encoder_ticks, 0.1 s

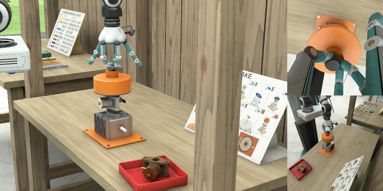R joints 6 14 126 0 40 114, 477 -44 1028, 1 -1 -100, -50 -87 0, 25, tips 0 -21 146, 97 -31 142, 12 14 145, -3 22 145, -100 -33 140. Torso joints 762. Base. Camera 32 -1671 1395, 32 91 -28, 94 -33 0
2115,2204,3479,2044,2502,3347,25,0,-21,146,97,-31,142,12,14,145,-3,22,145,-100,-33,140,762,0,0,2048

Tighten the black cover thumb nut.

2112,2201,3483,2044,2509,3652,11,1,-9,140,99,-32,140,3,12,141,-13,1,140,-101,-33,140,762,0,0,2048
